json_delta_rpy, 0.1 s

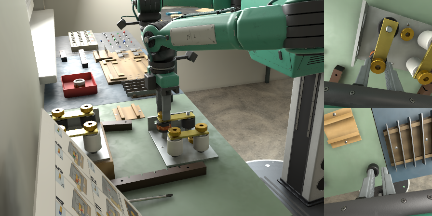R 496 -134 123, 0 1 -100, -19 -98 -1, 15. L 564 138 81, 0 0 -100, 1 100 0, 28. Base. Camera 879 964 504, -32 -85 -42, -93 37 -3

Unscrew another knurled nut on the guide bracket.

{"left": {"rotation": {"roll": -0.1, "pitch": 0.1, "yaw": 12.9}, "grip": 0.00}}
